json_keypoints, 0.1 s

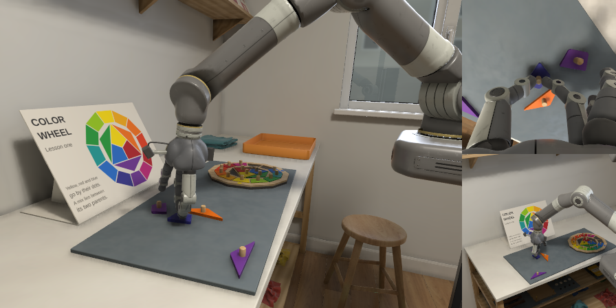R 581 419 46, 8 5 -100, 81 -59 4, 9, tips 0 -17 176, 30 116 164, 0 15 178, -30 116 164. Camera 121 934 341, 52 -82 -23, -84 -54 4
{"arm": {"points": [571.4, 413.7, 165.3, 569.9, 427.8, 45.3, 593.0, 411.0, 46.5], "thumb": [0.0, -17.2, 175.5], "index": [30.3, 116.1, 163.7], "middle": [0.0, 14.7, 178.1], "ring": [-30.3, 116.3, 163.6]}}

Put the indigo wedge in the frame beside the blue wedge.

{"arm": {"points": [571.7, 409.6, 185.1, 573.6, 421.2, 65.3, 589.9, 409.7, 66.1], "thumb": [0.0, -13.6, 174.1], "index": [30.3, 108.2, 169.2], "middle": [0.0, 8.8, 175.9], "ring": [-30.3, 108.3, 169.1]}}
